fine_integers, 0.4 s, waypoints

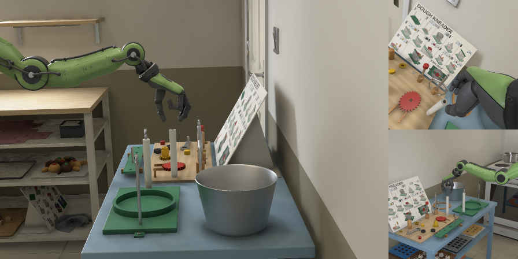R 735 -192 200, 0 0 -100, 100 -8 0, 34, tips 15 22 125, 24 71 125, 6 72 125, -10 41 66. Base. Camera 544 -1850 571, 15 96 -24, 99 -16 -3
73538,-19227,20025,23128,21261,-72,3397,1456,2234,12475,2389,7089,12544,625,7174,12533,-972,4050,6560,0,0,0

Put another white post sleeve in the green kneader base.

73590,-18912,14886,23040,21344,-8,3401,1471,2229,12473,2386,7094,12542,622,7179,12530,-974,4049,6570,3,0,1
